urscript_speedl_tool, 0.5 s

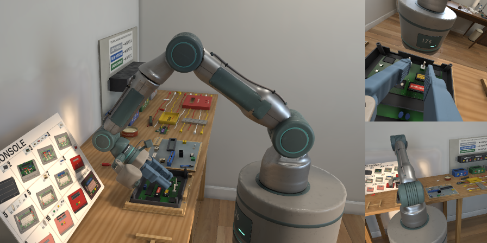R -31 615 1053, 80 59 -12, -15 0 -99, 35. Base. Camera 660, 1 35 94, 100 -4 0

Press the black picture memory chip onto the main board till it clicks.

speedl(in_tool([0.026, -0.004, -0.018, 0.00, 0.00, 0.00]), a=5)
rq_move(155)
set_base([0.000, 0.000, 0.000])
